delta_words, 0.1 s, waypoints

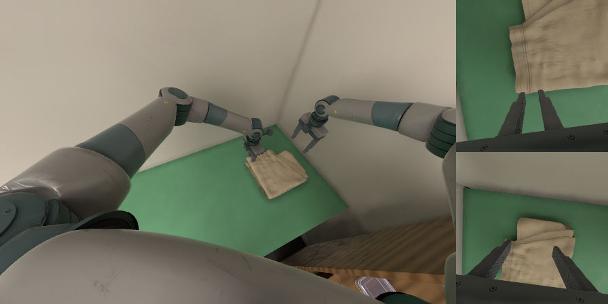R 381 653 517, -3 100 8, 40 8 -91, 90. L 135 749 490, 8 99 6, 42 2 -91, 28. Base. Head 14 54. Camera 870, 0 82 58, 100 0 0

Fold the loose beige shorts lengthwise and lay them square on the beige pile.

R down 1 ccw 1 L left 1 down 13 away 5 tipnear 1 tipleft 1 B500501500 E502499
